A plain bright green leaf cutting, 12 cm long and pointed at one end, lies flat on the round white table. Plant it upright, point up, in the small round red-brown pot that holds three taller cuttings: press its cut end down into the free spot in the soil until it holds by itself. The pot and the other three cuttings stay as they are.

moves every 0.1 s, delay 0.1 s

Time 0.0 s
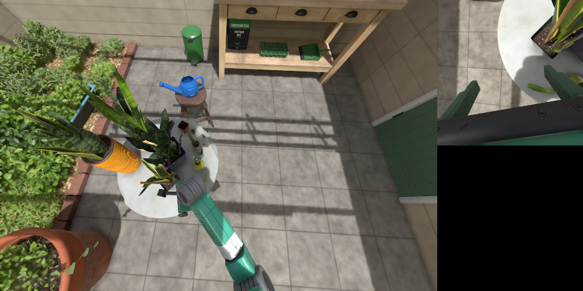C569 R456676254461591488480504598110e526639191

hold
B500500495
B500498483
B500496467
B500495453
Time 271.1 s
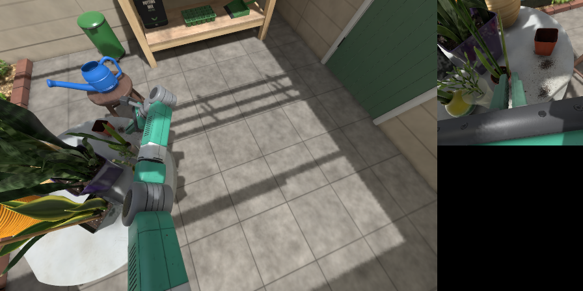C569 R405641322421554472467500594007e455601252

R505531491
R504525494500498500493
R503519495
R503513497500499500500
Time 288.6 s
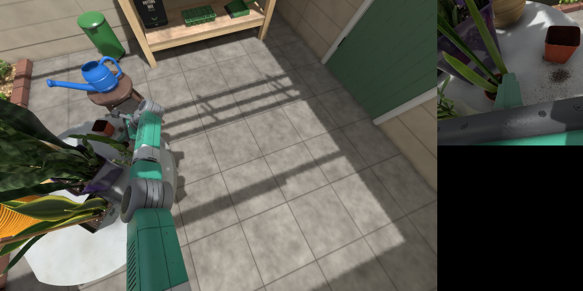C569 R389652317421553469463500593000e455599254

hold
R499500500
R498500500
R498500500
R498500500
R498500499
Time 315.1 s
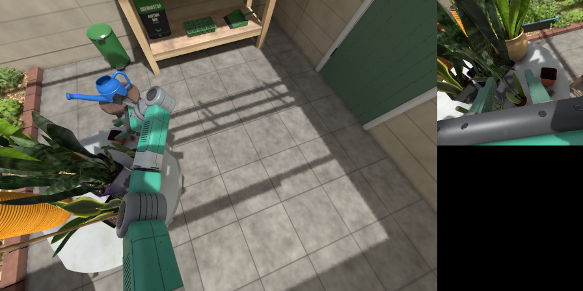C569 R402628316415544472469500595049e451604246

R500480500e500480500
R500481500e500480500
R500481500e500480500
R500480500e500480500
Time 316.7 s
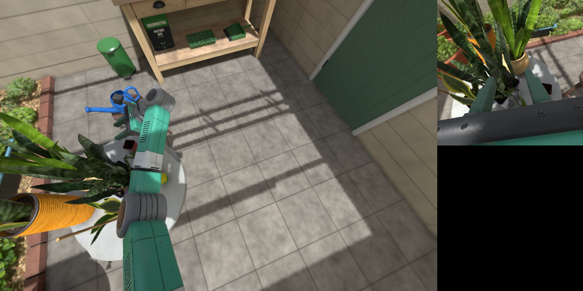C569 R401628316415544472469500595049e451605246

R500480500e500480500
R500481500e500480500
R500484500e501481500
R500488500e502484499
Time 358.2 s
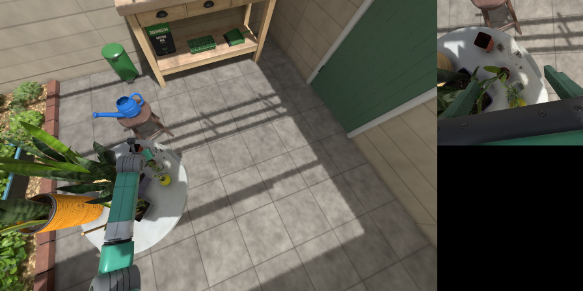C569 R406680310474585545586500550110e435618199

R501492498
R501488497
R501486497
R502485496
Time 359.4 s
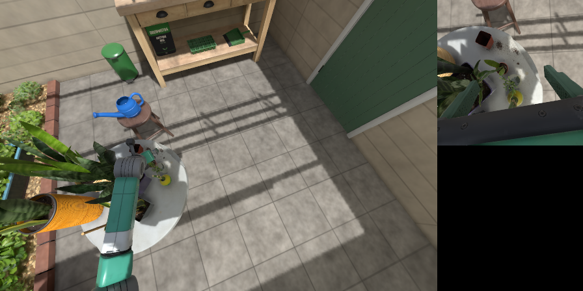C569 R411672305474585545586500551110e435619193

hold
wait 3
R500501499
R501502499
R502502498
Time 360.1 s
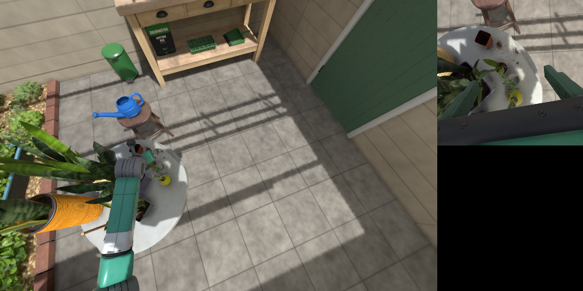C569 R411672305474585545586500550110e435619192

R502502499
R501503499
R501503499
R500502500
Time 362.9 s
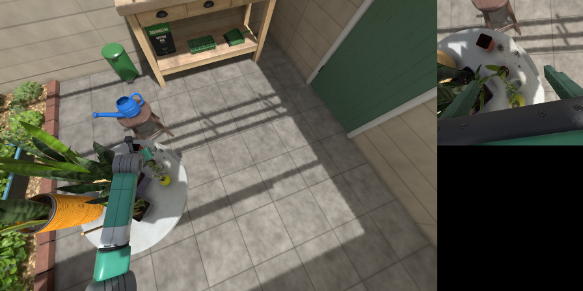C569 R408672308474585545586500551110e434617196

hold
hold
hold
hold
hold
R500500500
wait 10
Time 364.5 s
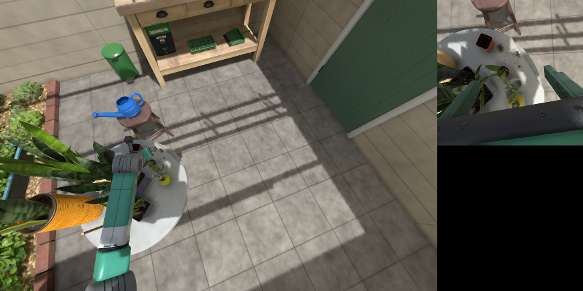C569 R408672308474585545586500550110e434617196

hold
hold
hold
R500499500
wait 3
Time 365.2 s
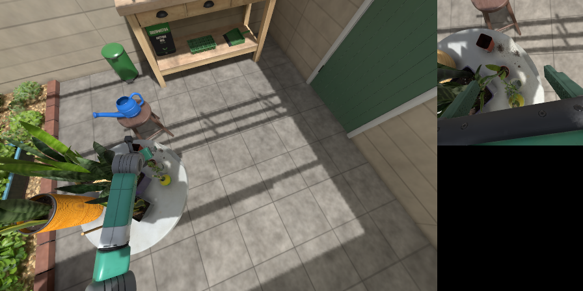C569 R408672308474585545586500550110e434617196

hold
hold
R501498501499498500500
R503497501500494500500
R505498500500490500500
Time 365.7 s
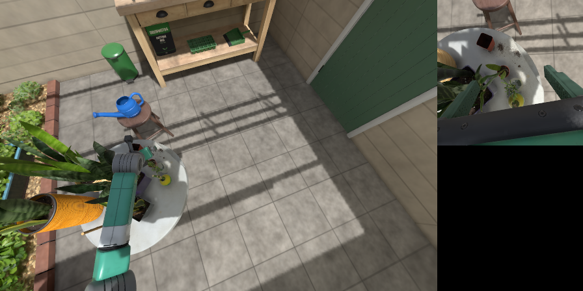C569 R408672308473586544585500552110e433617196

R507502498500489500500e511509505
R505504498500492500500e510509503
R503505497500495500500
R501505497500497500500
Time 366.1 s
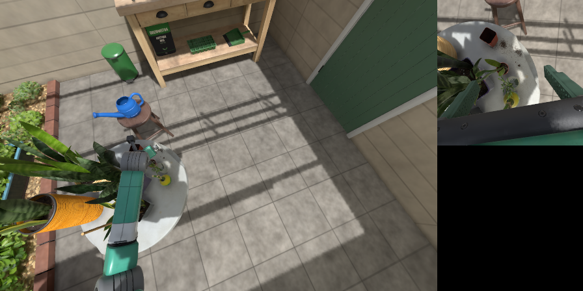C569 R411672308468586541578500562110e437620198

R501504498
hold
hold
hold
hold
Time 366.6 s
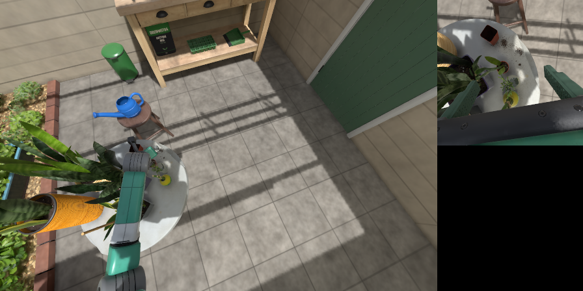C569 R411674307467586540577500564110e438621197

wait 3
R500500501
R499500502
R499501502
hold
R500500501
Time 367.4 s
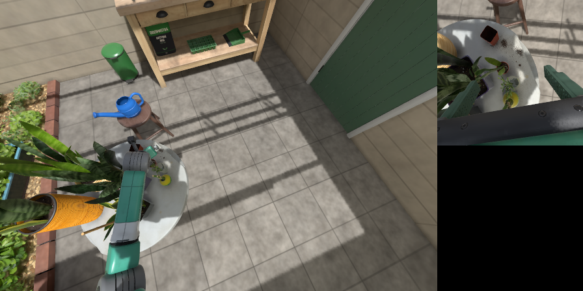C569 R411674308467586540576500564110e438621198

R499500502
R498500502
hold
R499500501
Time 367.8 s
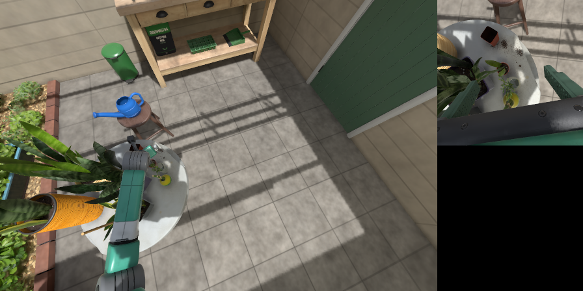C569 R410674308467586540576500564110e437620199

hold
R498500502
hold
R498500501
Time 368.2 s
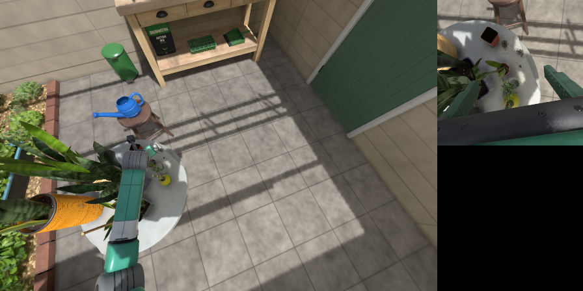C569 R410674309467586540577500564110e437620199

R498500501
R498499502
R498499502
R498500501
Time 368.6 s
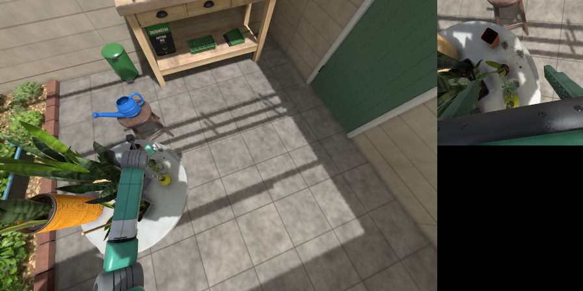C569 R409673309467586540577500564110e437619200

R498500501
hold
hold
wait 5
R501499497
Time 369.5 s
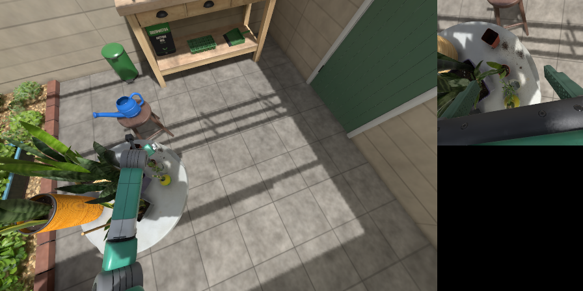C569 R408673310467586540577500564110e436619200

R502498494500502500500
R500500491500505500500
R497503489500508500500
R496507490500508500500
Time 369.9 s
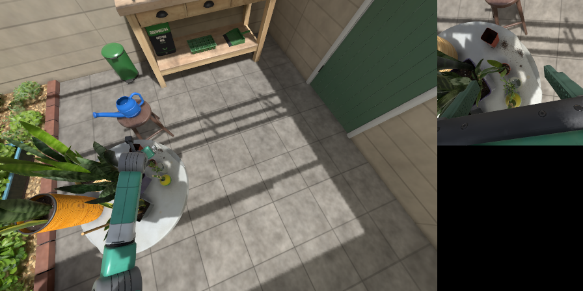C569 R408673307469586541580500561110e436619197

R496510492500507500500e501502490
R497513495500506500500
R497513496500505500500
R497511498500503500500
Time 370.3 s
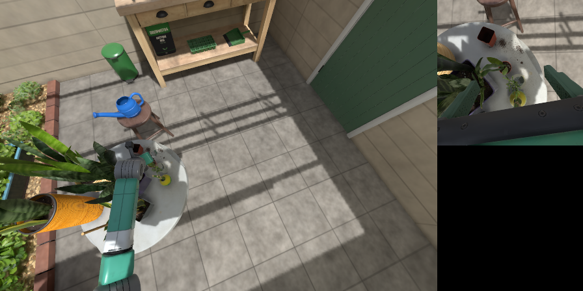C569 R407678304473586544585500552110e436620193

R498509500
R500507502
R500505502
hold
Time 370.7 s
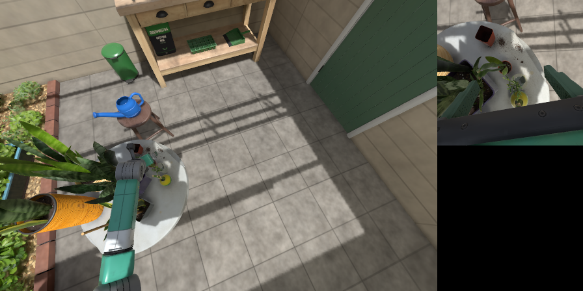C569 R406681304474586545586500551110e436620193

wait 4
R500501499
R500503499
R501503499
R501503500
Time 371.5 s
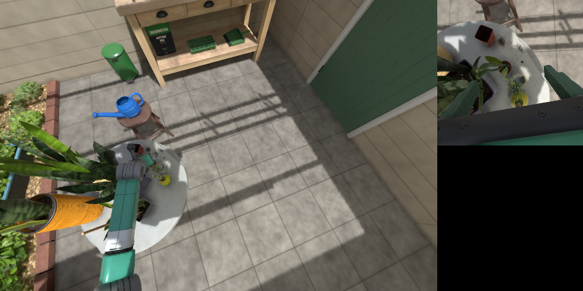C569 R406682304474586545586500551110e436620193

R500503499
R500503500
hold
hold
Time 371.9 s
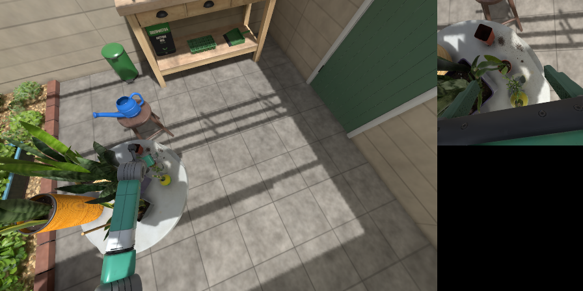C569 R406683304474586545586500551110e437620193

R500500501
R499500502
R499499503
R499499502
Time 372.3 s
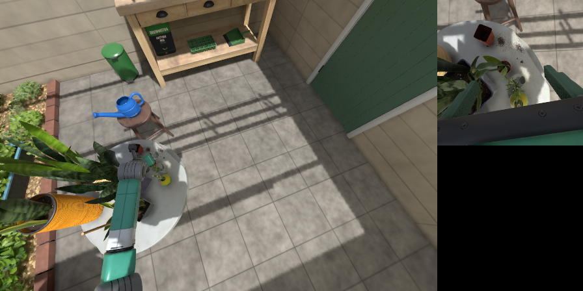C569 R406683304474586545586500551110e436620194

R500499502
R500499502500501500500
R500499503
R499500503
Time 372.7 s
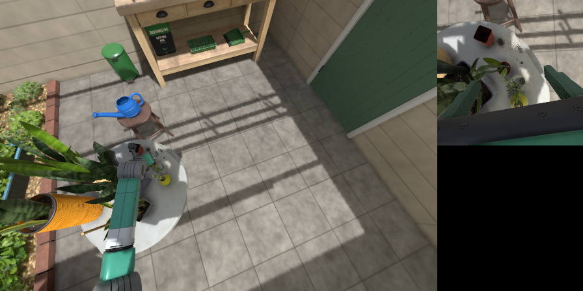C569 R406683305474586545586500550110e436620194

R499500503
R500500502
hold
R500500502
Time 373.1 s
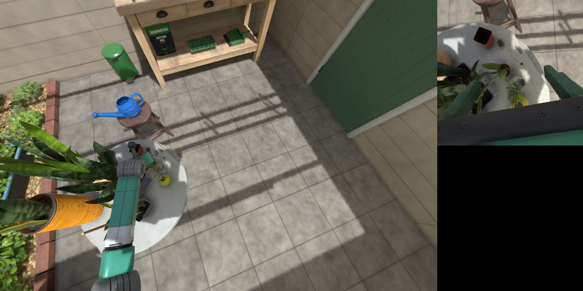C569 R406683306474586545587500550110e435619196

R499500502
R499500503
hold
hold
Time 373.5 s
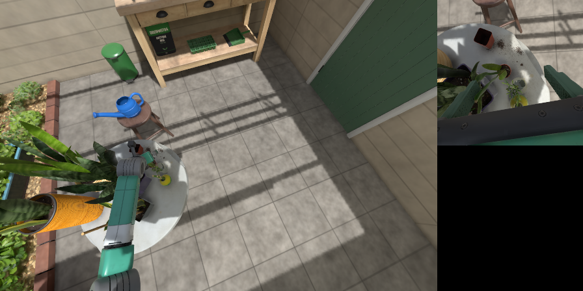C569 R405683307474586545587500550110e435618197

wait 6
R501500501
hold
R500500501
R500500501
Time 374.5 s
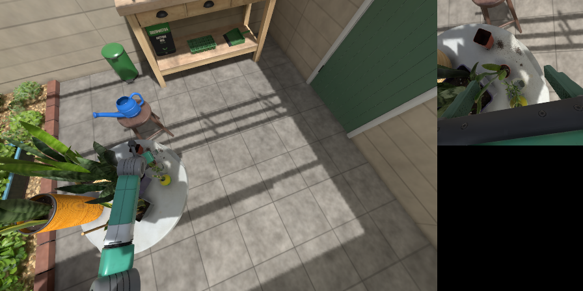C569 R406682308474586545587500550110e435618197

R500500502
Re503502502
R500500501
R501500501
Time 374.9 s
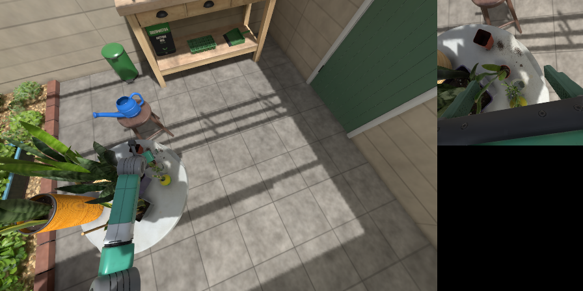C569 R406682308474586545587500550110e436619198

R501500502
hold
R500500501
R500500501
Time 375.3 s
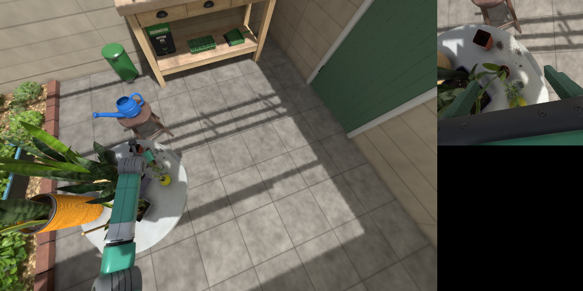C569 R406683309474586545587500550110e436619198

hold
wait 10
R499500499
hold
hold
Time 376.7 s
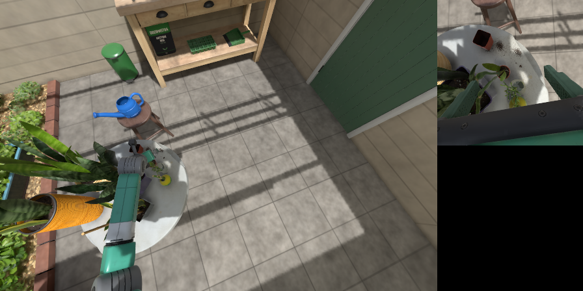C569 R406682309474586545587500550110e436619198

R500499500
hold
R500498499
R500497499
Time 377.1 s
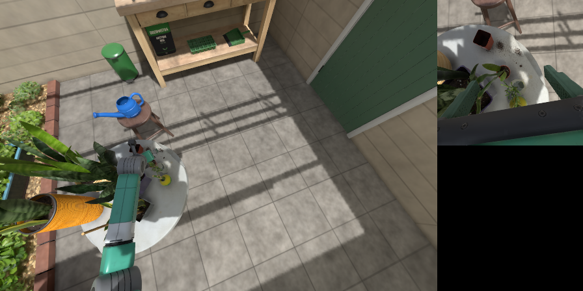C569 R406682309474586545587500550110e436619198

R500495498
R500494498
R501494496
R501494496
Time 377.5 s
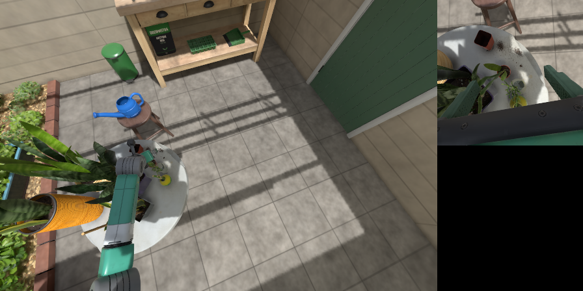C569 R406681308474586545587500550110e435618197

R501496498
hold
hold
hold
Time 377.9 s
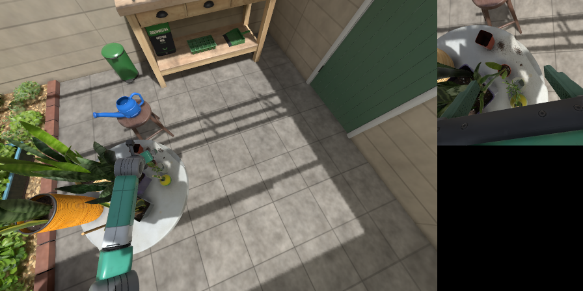C569 R406679307474586545587500550110e435618196

hold
R500500498502501501500
R500501496505502503500
R501502493508502504500e505507480
R502502492509503505500e502504476
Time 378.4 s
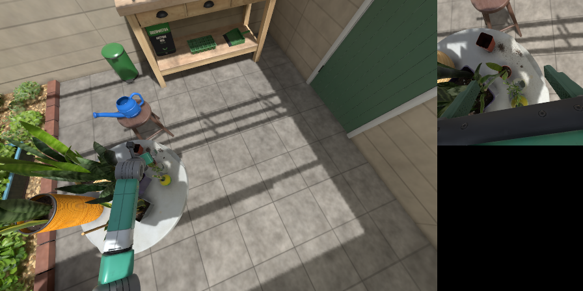C569 R406679306473583549587500549110e436619193

R501503493510504506500e504504477
R501505495510504505500e505503480
R502507496511503505500e505502482
R501507496510503505500e507505484
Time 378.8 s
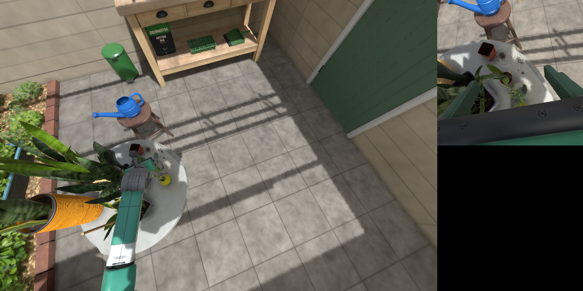C569 R407680303470573562590500544110e437621184

R501507498507503503500e509507489
R501506499505502502500e508507494
R500504500
R500504500
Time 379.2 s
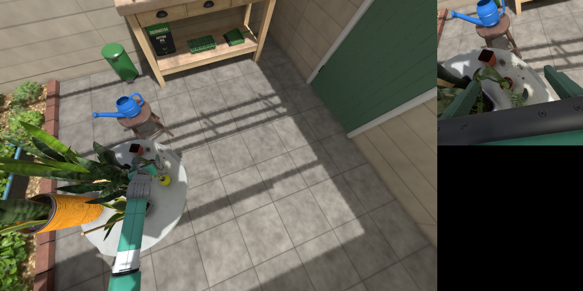C569 R407683303469565569591500541110e440623179

R499502502
hold
hold
R500500500
hold
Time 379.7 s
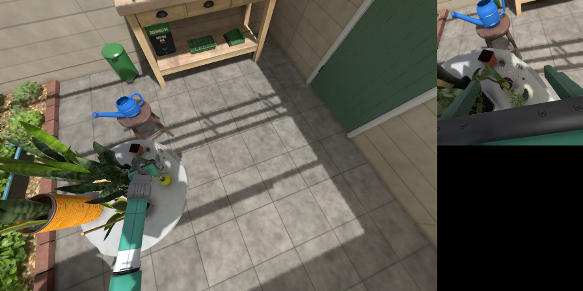C569 R407684303469565570591500541110e441623180

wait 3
R500500501
R500499502
R500499502
hold
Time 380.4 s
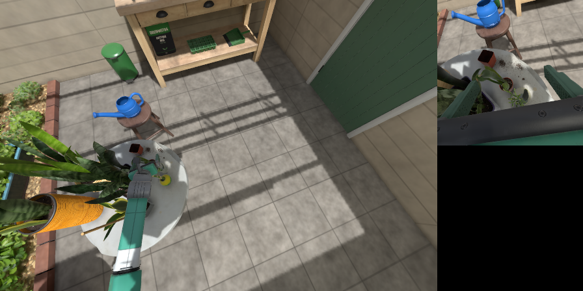C569 R407683303469565570591500541110e440623180

R500500502
hold
R500499502
R499499501
